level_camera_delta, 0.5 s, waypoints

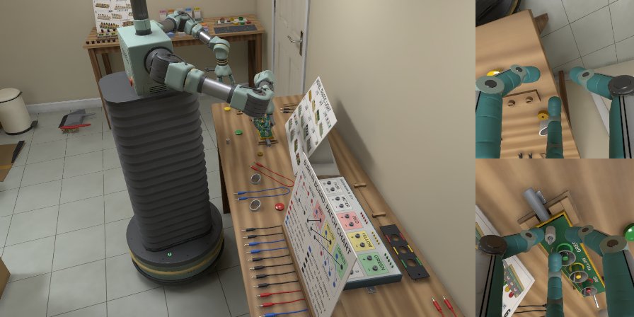R 90 938 1551, 1 100 1, -62 0 79, 30, tips 0 -23 146, 20 11 147, -19 11 146. L -115 940 1981, 0 100 0, -38 0 92, 41, tips 0 29 146, 25 -14 146, -25 -14 146. Base. Camera 1016, -2 58 81, 100 4 0

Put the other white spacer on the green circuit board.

R324507488499493500501t500500500i500500500m500500500 L500500500t500500500i500500500m500500500 B500500500
